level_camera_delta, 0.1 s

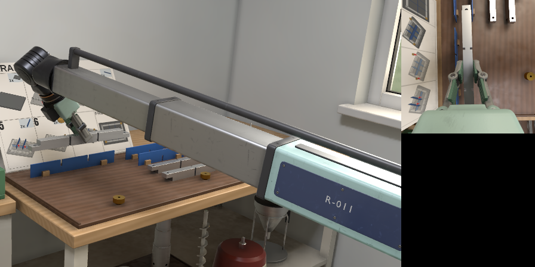R -269 400 1370, 43 80 42, 70 0 -71, 20. Base. Camera 521, 2 26 97, 100 -9 0

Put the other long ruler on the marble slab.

R500499500500500500480 B500499500
